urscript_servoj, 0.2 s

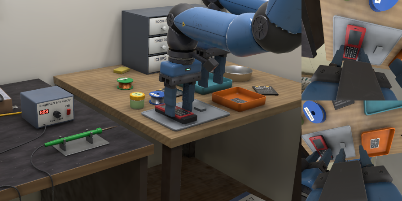R joints -13 16 87 0 -102 28, 523 -111 77, 0 0 -100, -26 -97 0, 44. L joints -24 24 65 -1 -90 9, 539 12 29, 0 1 -100, -26 -97 -1, 46. Torso joints 704. Base. Camera -63 927 439, 57 -75 -34, -79 -61 2
servoj([-0.2340, 0.2757, 1.5138, -0.0009, -1.7859, 0.4934]) # right
rq_move(135) # right
servoj([-0.4244, 0.4247, 1.1386, -0.0134, -1.5644, 0.1607]) # left
rq_move(131) # left
set_torso([0.704])
set_base([0.000, 0.000, 0.0000])

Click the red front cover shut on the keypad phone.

servoj([-0.2334, 0.2768, 1.5091, -0.0006, -1.7829, 0.4929]) # right
servoj([-0.4239, 0.4276, 1.1334, -0.0134, -1.5621, 0.1605]) # left
rq_move(161) # left
